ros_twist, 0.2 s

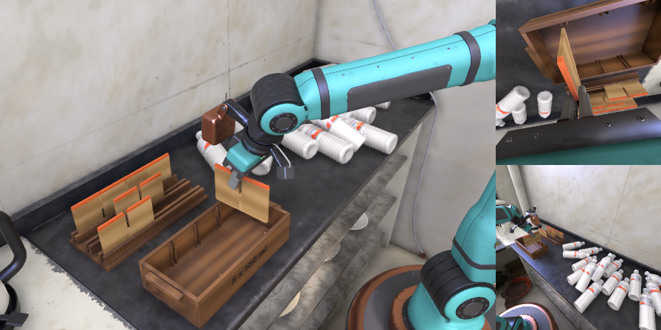R 567 219 171, 41 -9 -91, 22 98 0, 5. Camera 265 850 676, 33 -76 -55, -91 -41 1

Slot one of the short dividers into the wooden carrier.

twist: {linear: {x: -0.001, y: 0.002, z: -0.005}, angular: {x: 0.00, y: 0.00, z: 0.00}}
gripper: {position: 0.000}
